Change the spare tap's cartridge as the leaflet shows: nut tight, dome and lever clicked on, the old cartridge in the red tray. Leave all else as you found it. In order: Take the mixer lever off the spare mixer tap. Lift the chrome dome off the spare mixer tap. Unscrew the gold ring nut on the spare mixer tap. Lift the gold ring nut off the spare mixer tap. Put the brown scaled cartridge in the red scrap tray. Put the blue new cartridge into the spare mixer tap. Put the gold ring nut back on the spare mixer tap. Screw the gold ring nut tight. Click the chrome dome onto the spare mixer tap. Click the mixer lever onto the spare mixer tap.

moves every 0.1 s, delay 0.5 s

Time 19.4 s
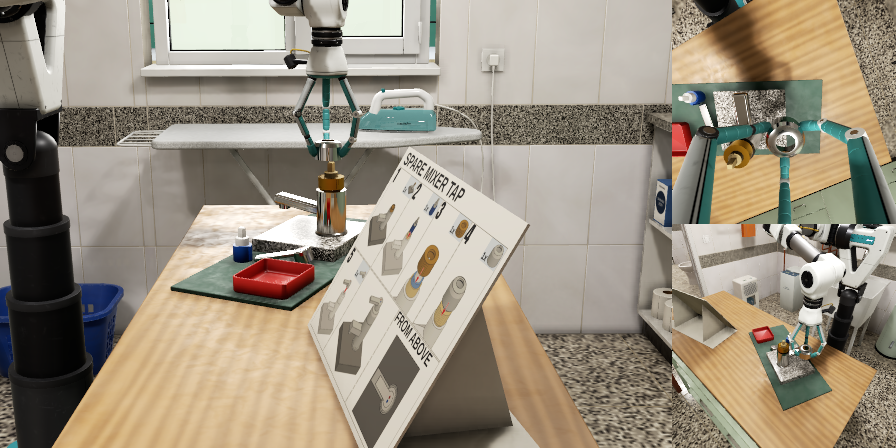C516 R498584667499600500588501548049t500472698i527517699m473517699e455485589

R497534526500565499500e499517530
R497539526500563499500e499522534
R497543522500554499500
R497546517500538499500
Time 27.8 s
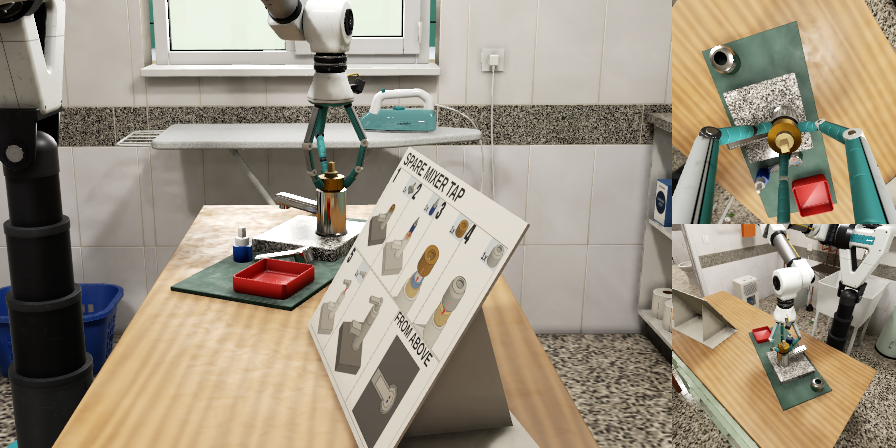C516 R500592640500600500534500406043t500473699i524515699m476513699e451480573

R499498501500423500500
R499497502500423500500m524487492e500509495
R499497502500423500500
R499497502500423500500e500508496
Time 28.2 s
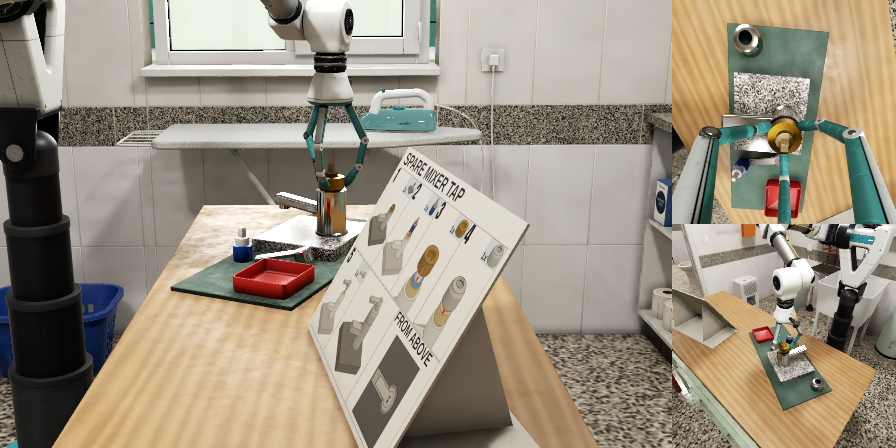C516 R500592640500600500572500430043t500473699i525514699m477514699e451481572

R499498502500423500500
R498498502500422500500e500508496
R498498502500422500500
R498497502500422500500e500506497
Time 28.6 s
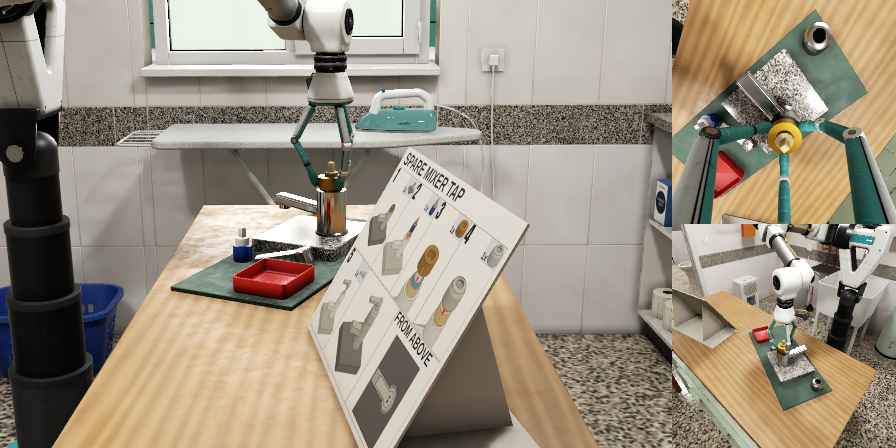C516 R500592640500600500600500505043t500473699i525514699m476514699e451484570

R498498502500423500500
R498497502500423500500
R498498502500423500500e500508497
R498497502499423500500
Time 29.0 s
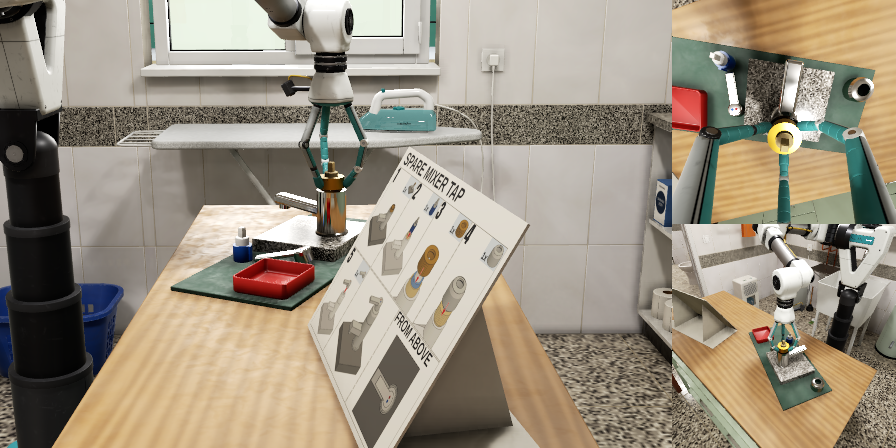C516 R501592640500600500564500577043t500473699i525514699m476514699e452487569

R497498502499423500500e500504499
R497498501499422500500
R497497501500422500500e500504498
R498497501500422500500
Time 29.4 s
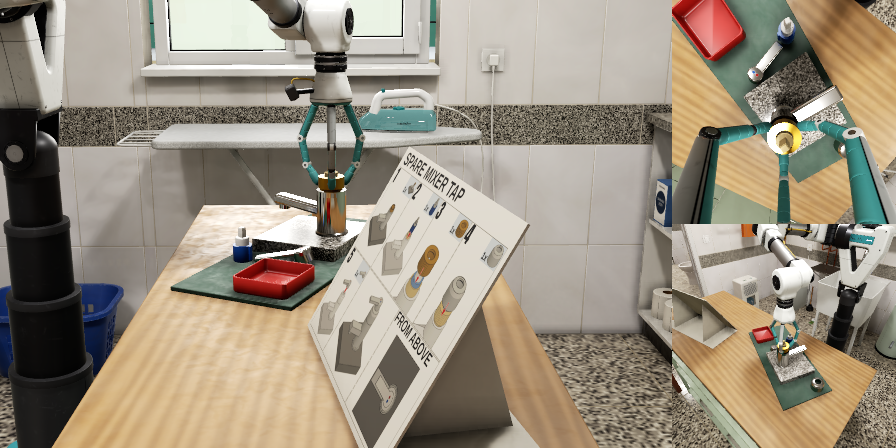C516 R501592640500600500487500599043t500473699i525514699m476514699e452489568

R498497501500423500500
R498498501500423500500e500506498
R498498500500423500500
R498497500500423500500e500502499
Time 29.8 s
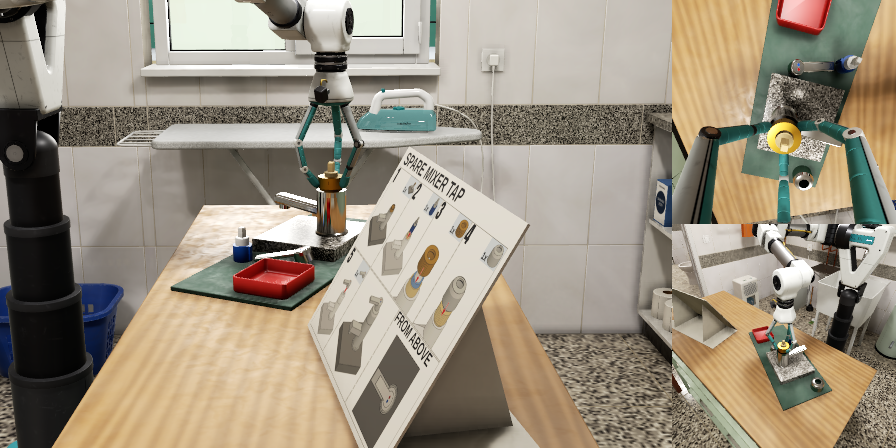C516 R501592640500600500419500558043t500473699i525514699m476513699e452491567

R498497500500426499500
R498497500500446499500
R499498500500468500500
hold
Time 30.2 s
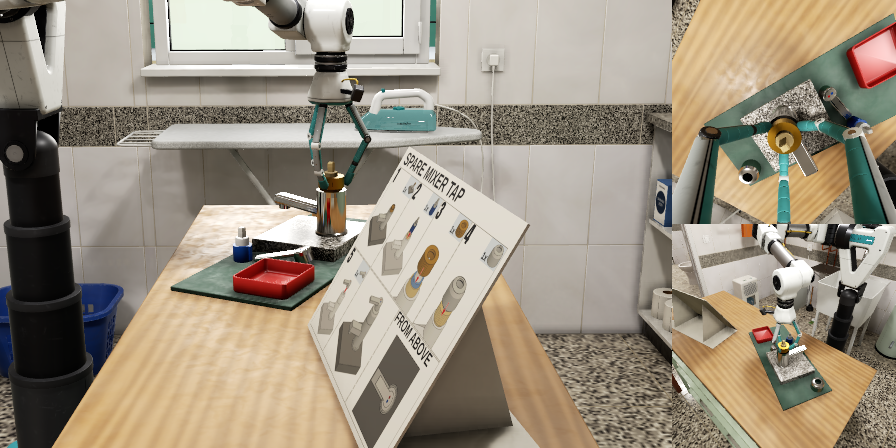C516 R500592640500600500402500479043t500473699i525514699m476513699e452493567

R499498501
hold
hold
R499498501500502499500t500514497i481488494m519491495
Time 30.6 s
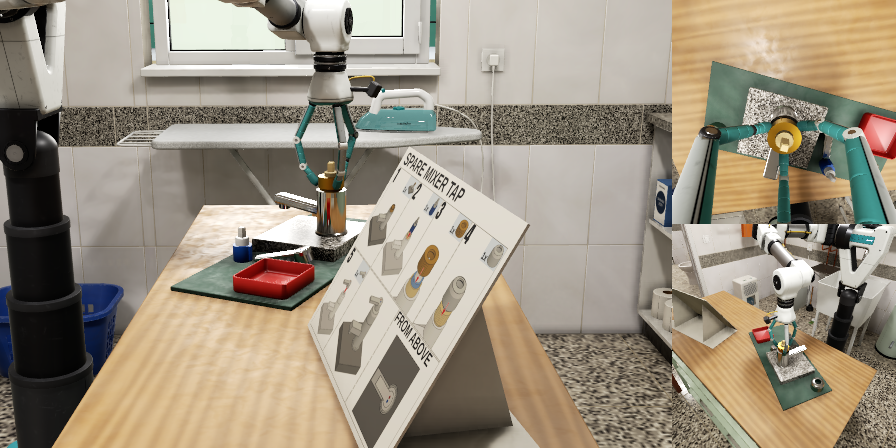C516 R500592640500600500440500420043t500473699i525514699m476513699e451494566

R499498501500504499500t500505499i493496499m506497499
R499498500500505500500t500499500i501500500m499500500
R499498500500509500500t500499500i501500500m499500500
R499498501500527500500t500498500i501501500m499500500e500497501
R499499501500547500500t500498500i502501500m499501500
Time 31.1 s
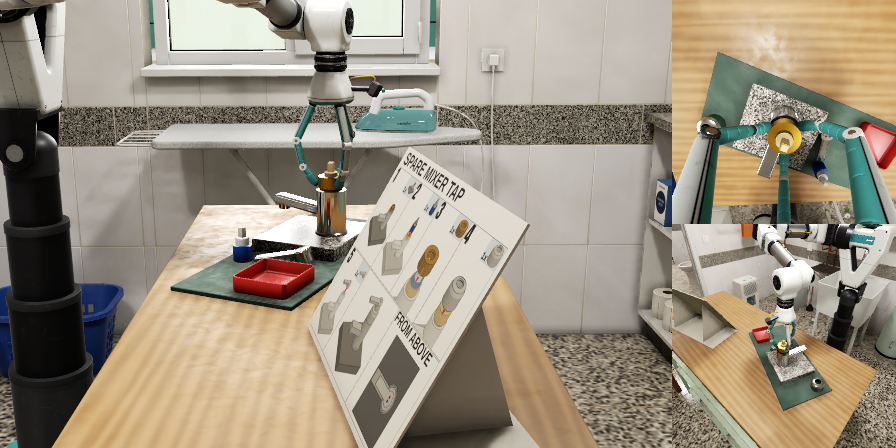C516 R500592640500600500446500416043t500473699i525514699m476513699e452494566

R498499501500564500500t500497500i503502500m497501500
R498499501500571500500e500496501
R499499501500574500500m497501500
R499499501500575500500t500499500
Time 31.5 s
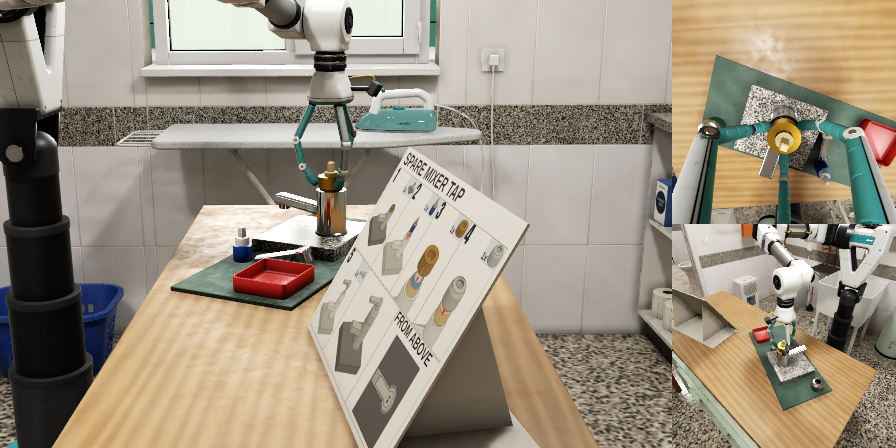C516 R500592640500600500442500419047t500470699i527515700m474515700e452494566

R499499502500576500500m499501500e501495504
R499499502500576500500
R499499501500576500500i500501500
R499498501500576500500e500494502
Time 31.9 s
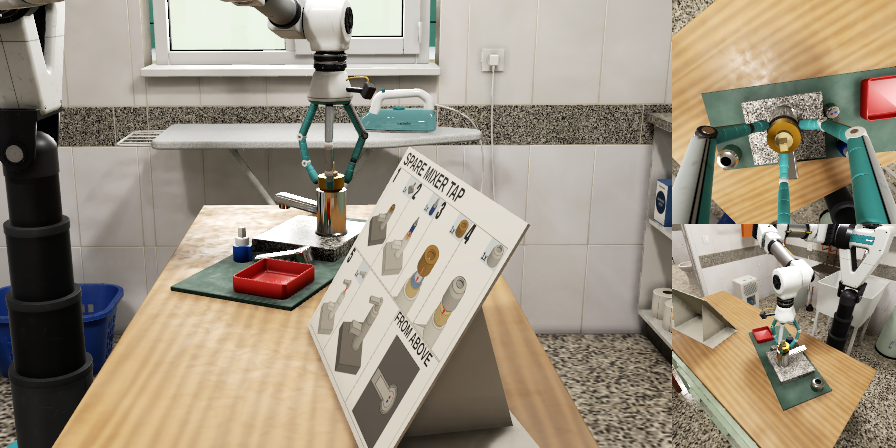C516 R500592640500600500407500463053t500467699i529516700m472516700e451493566

R499498501500576500500
R499498501500576501500
R499499502500575501500e501496504
R499500501500575501500
